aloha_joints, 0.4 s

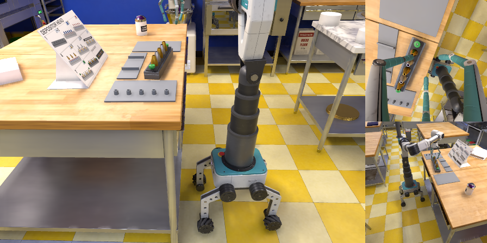R joints -1 106 17 118 -69 94 48, 350 -358 1109, 0 0 -100, -96 28 0, 80, tips 0 -46 199, 40 23 199, -40 23 199. Torso joints 361. Base. Camera 353 1110 1438, -2 -83 -56, -100 4 -2
[-0.017, 1.859, 0.295, 2.060, -1.204, 1.644, 0.832, 0.45, 0.000, -0.046, 0.199, 0.040, 0.023, 0.199, -0.040, 0.023, 0.199, 0.361, 0.000, 0.000, 0.000]

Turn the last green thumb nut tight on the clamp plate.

done
